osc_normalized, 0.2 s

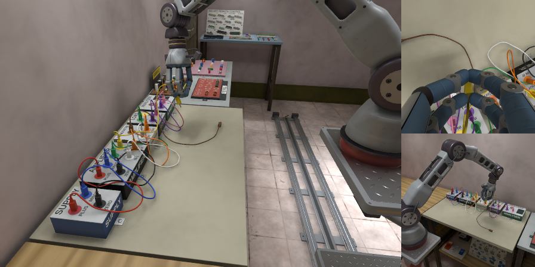R 822 -205 181, -10 26 -96, 39 90 20, 0, tips 19 -4 145, 18 5 146, -18 8 147, -18 -8 147. Base. Camera 659 655 514, 9 -86 -49, -99 -11 2

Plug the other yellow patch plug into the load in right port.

[0.188, -0.133, -0.003, -0.094, -0.170, 0.104, 1.00, 0.000, 0.000, 0.000, 0.000, 0.000, 0.000, 0.000, 0.000, 0.000, 0.000, 0.000, 0.000, 0.000, 0.000, 0.000]
